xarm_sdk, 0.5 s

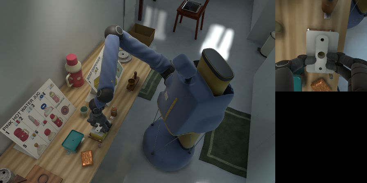R 693 97 68, -1 1 -100, -77 64 1, 26, tips 0 -25 157, 15 24 159, -15 24 159. Camera 718 789 1296, -23 -59 -78, -96 28 6
arm.set_servo_cartesian([693.5, 96.9, 67.9, 179.5, 0.1, -129.5])
arm.set_gripper_position(144)
arm.move_thumb(0.0, -24.7, 157.2)
arm.move_index(15.2, 23.5, 159.0)
arm.move_middle(-15.2, 23.6, 158.8)

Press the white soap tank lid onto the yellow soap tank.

arm.set_servo_cartesian([693.3, 96.9, 65.8, 179.4, 0.0, -129.5])
arm.set_gripper_position(175)
arm.move_thumb(0.0, -28.4, 157.5)
arm.move_index(15.2, 27.1, 159.7)
arm.move_middle(-15.2, 27.2, 159.5)
